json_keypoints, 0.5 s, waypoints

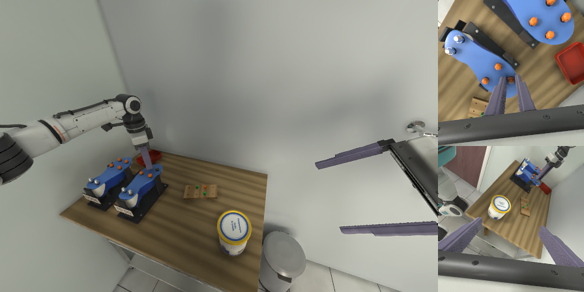R 424 -170 271, 8 78 -62, 91 20 36, 128. L 556 427 121, 0 0 -100, 71 70 0, 20. Base. Camera 156 21 537, 81 20 -55, 24 -97 0
{"right": {"points": [414.1, -263.4, 345.9, 356.4, -184.7, 244.2, 491.2, -155.6, 297.9]}, "left": {"points": [556.0, 426.6, 241.3, 570.5, 440.7, 121.3, 541.7, 412.6, 121.3]}, "base": [0.0, 0.0, 0.000]}

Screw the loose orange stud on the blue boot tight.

{"left": {"points": [555.9, 426.9, 241.3, 566.6, 437.1, 121.3, 545.4, 416.9, 121.3]}, "base": [-0.2, 0.0, 0.000]}
